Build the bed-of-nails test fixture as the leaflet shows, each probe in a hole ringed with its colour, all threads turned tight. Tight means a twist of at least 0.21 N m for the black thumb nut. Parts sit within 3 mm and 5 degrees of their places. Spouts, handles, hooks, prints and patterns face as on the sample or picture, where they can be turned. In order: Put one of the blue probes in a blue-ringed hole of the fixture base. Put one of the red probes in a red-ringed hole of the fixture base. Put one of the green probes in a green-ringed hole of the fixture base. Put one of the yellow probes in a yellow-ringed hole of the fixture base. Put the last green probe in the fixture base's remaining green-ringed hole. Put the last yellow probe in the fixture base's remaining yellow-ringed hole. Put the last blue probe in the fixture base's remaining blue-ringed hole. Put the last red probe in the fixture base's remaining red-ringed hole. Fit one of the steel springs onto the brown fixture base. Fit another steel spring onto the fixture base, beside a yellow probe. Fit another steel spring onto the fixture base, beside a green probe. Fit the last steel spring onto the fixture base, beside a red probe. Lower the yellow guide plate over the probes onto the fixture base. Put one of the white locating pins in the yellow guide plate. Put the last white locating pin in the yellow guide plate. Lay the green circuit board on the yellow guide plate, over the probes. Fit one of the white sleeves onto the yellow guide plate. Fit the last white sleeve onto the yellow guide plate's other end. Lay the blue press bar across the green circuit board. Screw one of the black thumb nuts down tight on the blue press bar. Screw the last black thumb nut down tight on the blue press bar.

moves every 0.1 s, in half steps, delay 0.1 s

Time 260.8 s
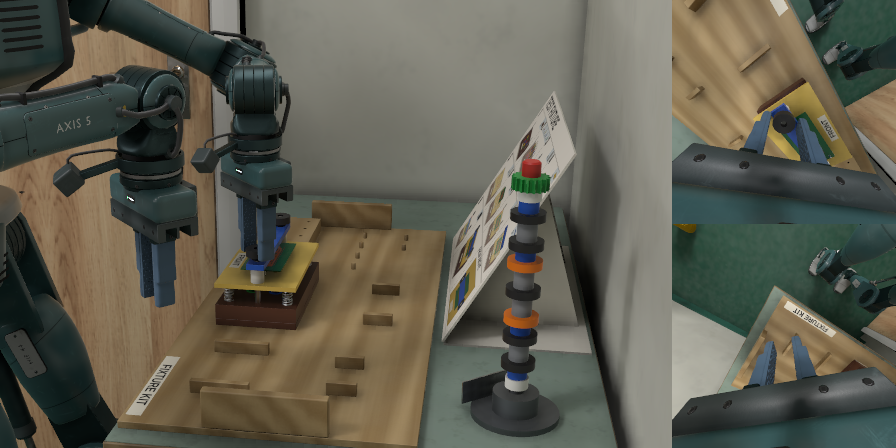C518 R452605498501600500441500581023e401552442 L473614560500600500428500570036e463567634

L500500498500422500500
L498502500500452500484
L500502500500474500500
L500500500500486500500
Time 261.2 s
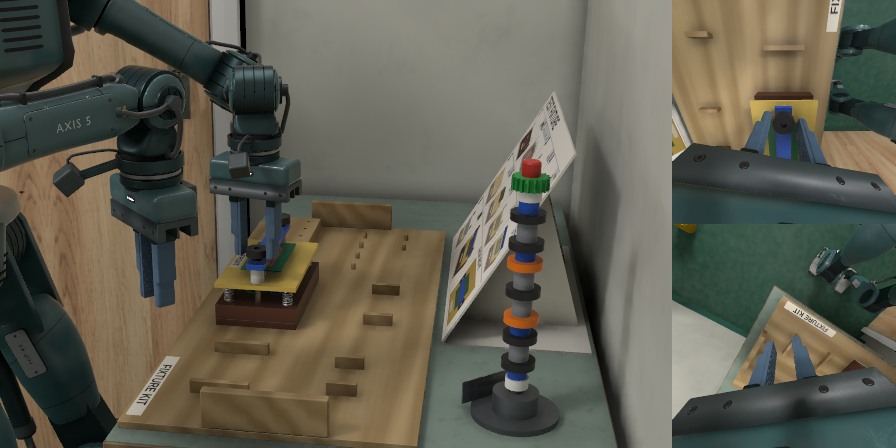C518 R452605498501600500441500581023e401552442 L473615559500600500406500534028e461571633

hold
hold
hold
L500498500500500500490
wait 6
L500498500500546500500e510482506
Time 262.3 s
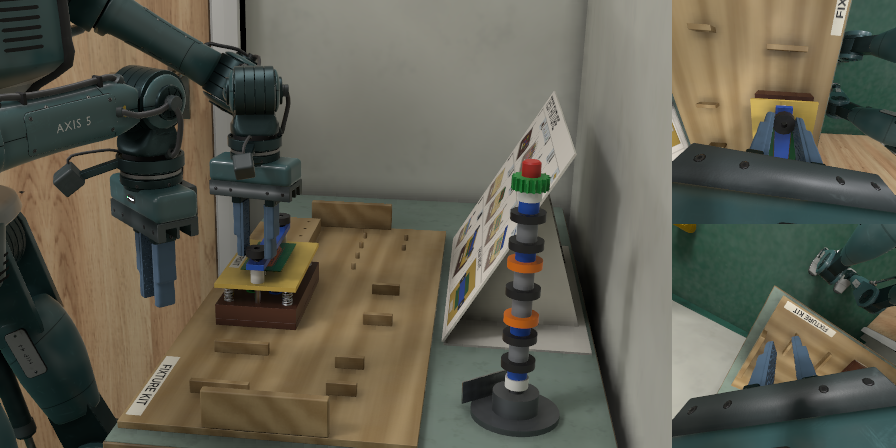C518 R452605498501600500441500581023e401552442 L473615559500600500405500531027e461571633

L500498500500594500500
L500498500500608500500
L500498500500608500500
L500498500500608500500e514470505
